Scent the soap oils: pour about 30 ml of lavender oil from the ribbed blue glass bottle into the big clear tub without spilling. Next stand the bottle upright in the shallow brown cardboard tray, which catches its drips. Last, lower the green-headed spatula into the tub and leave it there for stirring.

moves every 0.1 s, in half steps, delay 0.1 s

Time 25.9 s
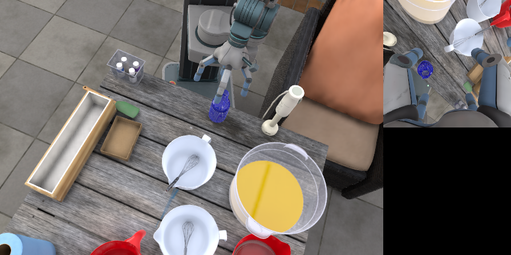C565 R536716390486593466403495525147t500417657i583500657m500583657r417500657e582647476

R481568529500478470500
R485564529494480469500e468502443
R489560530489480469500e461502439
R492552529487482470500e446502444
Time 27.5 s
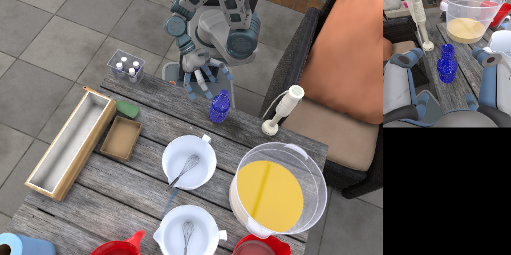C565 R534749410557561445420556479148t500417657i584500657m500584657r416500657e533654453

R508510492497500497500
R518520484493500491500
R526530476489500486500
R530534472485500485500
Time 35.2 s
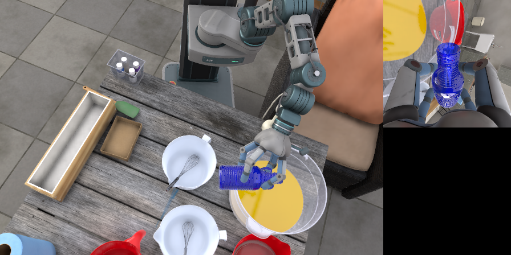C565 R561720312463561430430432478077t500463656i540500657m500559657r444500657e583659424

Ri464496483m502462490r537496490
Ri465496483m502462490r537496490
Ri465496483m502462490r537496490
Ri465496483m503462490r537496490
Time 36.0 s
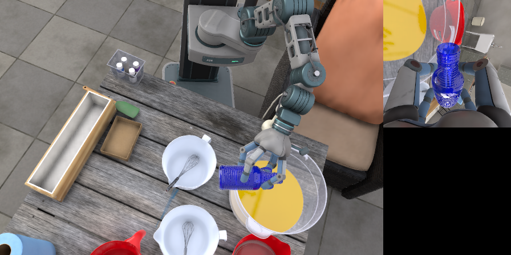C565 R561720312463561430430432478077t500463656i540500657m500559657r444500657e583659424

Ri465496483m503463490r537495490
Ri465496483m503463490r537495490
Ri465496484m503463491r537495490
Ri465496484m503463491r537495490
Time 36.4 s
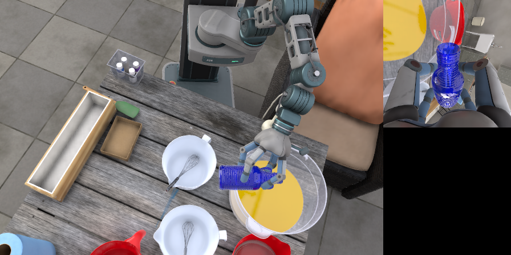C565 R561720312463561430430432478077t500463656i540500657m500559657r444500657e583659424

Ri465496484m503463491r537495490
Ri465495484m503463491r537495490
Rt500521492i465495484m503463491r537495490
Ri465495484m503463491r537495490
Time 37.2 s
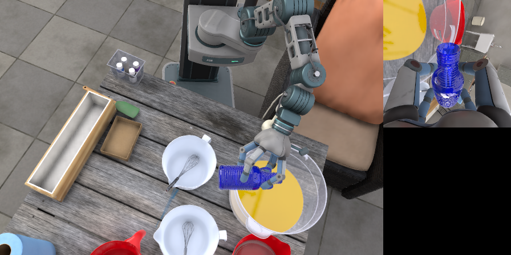C565 R561720312462560430431431478077t500463656i540500657m500559657r444500657e583659424

R502508501499500517500i465495484m503464491r537495490
R500504500498500519500i465495484m503464491r537495490
R500500500500500520500i465495484m503464491r537494490e520518494
R502498501500500515500t500521493i465495484m503464491r537494490
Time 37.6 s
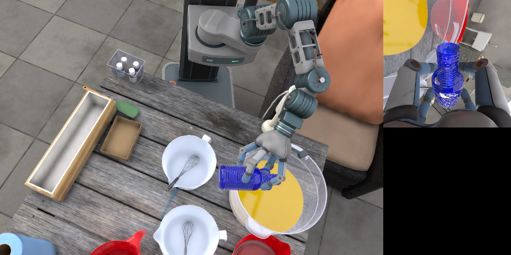C565 R561723312455555430441423478077t500463656i540500657m500559657r444500657e586661422

R501498503499500513500i465495484m503464491r537494490
R500498500500500509500i465495484m503464491r536494490
R500500500499500506500t500523491i465495483m503464491r536494490
Ri464495483m503464491r536494490
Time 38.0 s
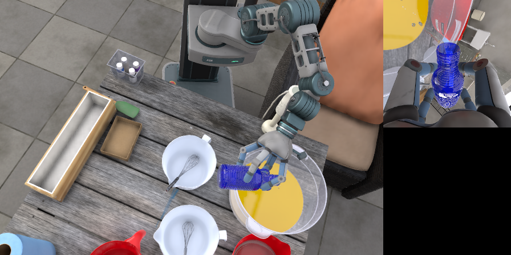C565 R561722312451551430447418478078t500462657i540500657m500559657r443500657e589664421

R499498502t500522492i465495484m503464491r536494490
Rt500521493i465495484m503464491r536494490
Ri465494484m503464491r536494490
Rt500522492i465494483m503465491r536494490
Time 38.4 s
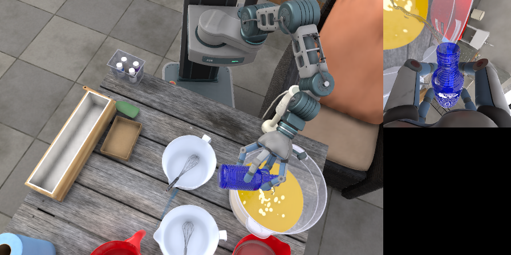C565 R561723312450551430448418478078t500462657i540500657m500559657r443500657e589664421

Rt500523491i464494483m503465491r536494490
R499498502501500498500t500523492i465494484m503465492r536494491
R499496502501500492500t500522492i465494484m503465491r536494490
R497496501500502485500i465494484m503465492r536494491
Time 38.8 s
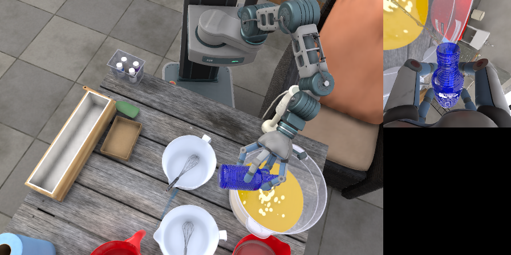C565 R561723312451552430446419478078t500463657i540500657m500559657r443500657e589664421

R497496501500500480500i465494484m503465492r536494491
R500494500500500480500i465494483m503465491r536493490
R497488501499500482500i465494483m503465491r536493490
R497488501500500485500i465494484m503465492r536493491
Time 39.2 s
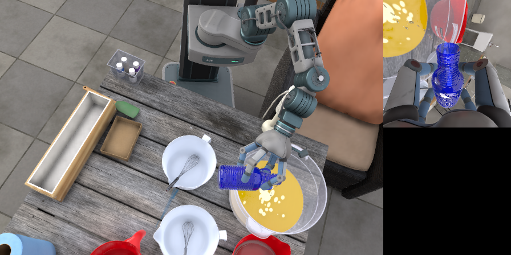C565 R561722312458558430435427478078t500463657i540500657m500559657r443500657e586661423

R499488502500498489500i465494484m503465492r536493491
R500490500i465494484m503465492r536493491
Ri465494484m503465492r536493491
R500498500500500500500i465494484m503466492r536493491
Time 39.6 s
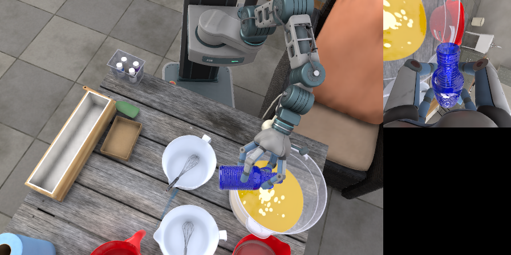C565 R561720312463561430430432478078t500463657i540500657m500559657r443500657e583659425

Ri465494484m503466492r536493491
R499498502i465494484m503466492r536493491
Ri465494484m503466492r536493491
Ri465493484m504466492r536493491
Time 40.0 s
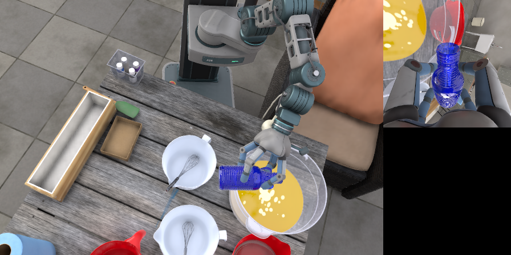C565 R561720312463561430430432478078t500463657i540500657m500559657r443500657e583659425

Ri465493484m504466492r536493491
Ri465493484m504466492r536493491
Ri465493484m504466492r536493491
Ri465493484m504466492r536493491
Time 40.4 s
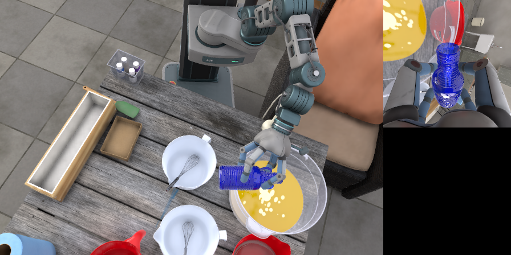C565 R561720312463561430430432478078t500463657i540500657m500559657r443500657e583659425

Ri465493484m504466492r536493491
Ri465493484m504466492r536492491
Ri465493484m504466492r536492491
Ri465493484m504467492r536492491
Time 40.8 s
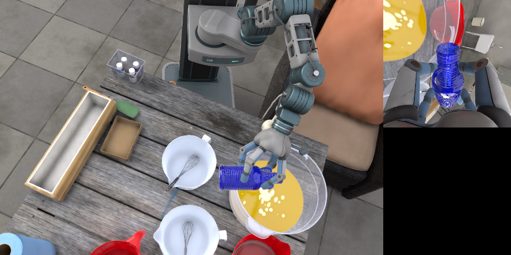C565 R561720312463561430430432478078t500463657i540500657m500559657r443500657e583659425

Ri465493484m504467492r535492491
Ri465493484m504467492r535492491
Ri465493484m504467492r535492491
Rt500522493i465493484m504467492r535492491
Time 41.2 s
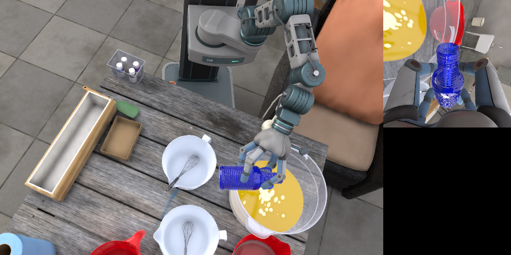C565 R561720312463561430430432478078t500463657i540500657m500559657r443500657e583659425

Ri465493484m504467493r535492491
Ri465493484m504467493r535492491
Ri465493484m504467493r535492491
Ri465493484m504467493r535492491
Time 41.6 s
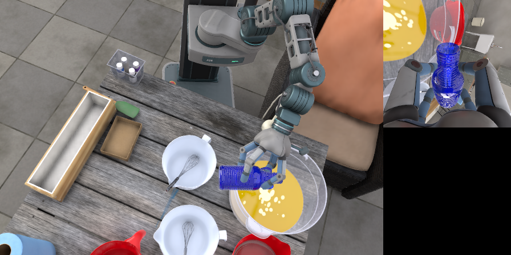C565 R561720312463561430430432478078t500463657i540500657m500559657r443500657e583659425

Ri465493484m504467493r535492491
Ri465493484m504467493r535492491
Ri465492484m504467493r535492491
Ri465492484m504467493r535492491
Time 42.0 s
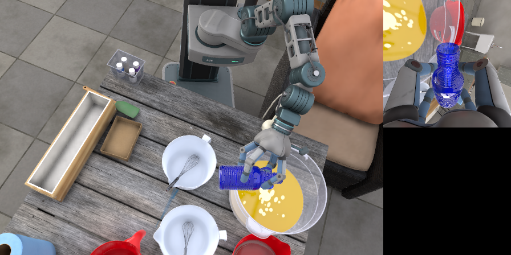C565 R561720312463561430430432478078t500463657i540500657m500559657r443500657e583659425

Ri465492484m504468493r535492491
Ri465492484m504468493r535492491
Ri465492484m504468493r535492491
Ri465492484m504468493r535491491
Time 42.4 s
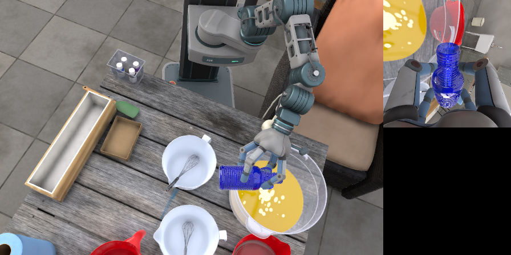C565 R561720312463561430430432478078t500463657i540500657m500559657r443500657e583659425

Ri465492484m504468493r535491491
Ri465492484m504468493r535491491
Ri465492484m504468493r535491491
Ri465492484m504468493r535491491
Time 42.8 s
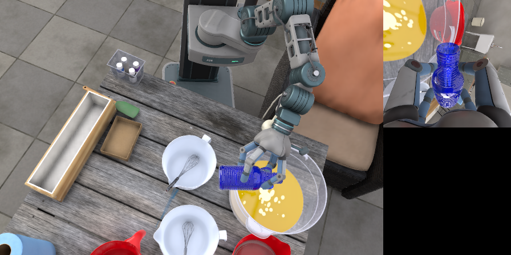C565 R561720312463561430430432478078t500463657i540500657m500559657r443500657e583659425

Ri465492484m504468493r535491491
Ri465492484m504468493r535491491
Ri465492484m504468493r535491491
Ri465492484m504468493r535491491
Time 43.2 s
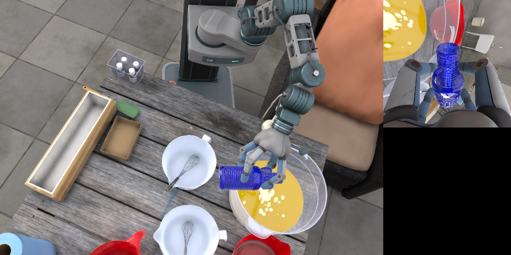C565 R561720312463561430430432478078t500463657i540500657m500559657r443500657e583659425

Ri465492484m504468493r535491491
Rt500521493i465492484m504469493r535491491
Ri465492484m504469493r535491491
Rt500522492i465492484m504469493r535491491
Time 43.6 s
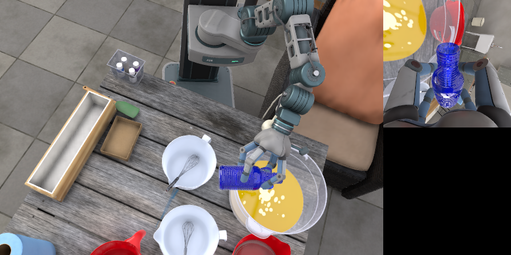C565 R561720312463561430430432478078t500463657i540500657m500559657r443500657e583659425

Ri465492484m504469493r535491491
Ri465491484m504469493r534491491
Ri465491484m504469493r534491491
Rt500521493i465491484m504469493r534491491
